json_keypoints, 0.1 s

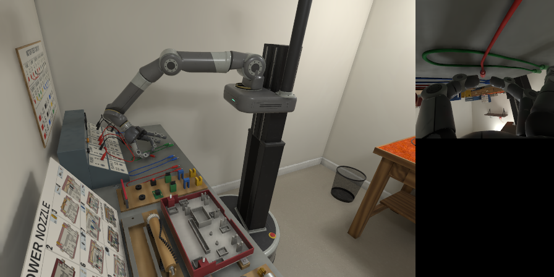R 556 -26 21, -62 30 -72, -57 -81 15, 20, tips 0 -23 158, 30 125 156, 0 20 160, -30 124 157. Base. Camera 566 1036 609, -26 -87 -43, -96 26 6
{"arm": {"points": [631.3, -62.0, 107.8, 567.6, -10.0, 18.2, 545.1, -42.2, 24.3], "thumb": [0.0, -22.7, 157.7], "index": [30.3, 125.0, 156.5], "middle": [0.0, 20.3, 159.8], "ring": [-30.3, 124.3, 156.8]}, "base": [0.0, 0.0, 0.000]}

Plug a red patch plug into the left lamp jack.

{"arm": {"points": [630.4, -61.8, 96.9, 567.1, -9.6, 7.2, 544.6, -41.7, 13.1], "thumb": [0.0, -22.8, 158.0], "index": [30.3, 125.4, 156.2], "middle": [0.0, 20.6, 159.9], "ring": [-30.3, 124.4, 156.7]}}
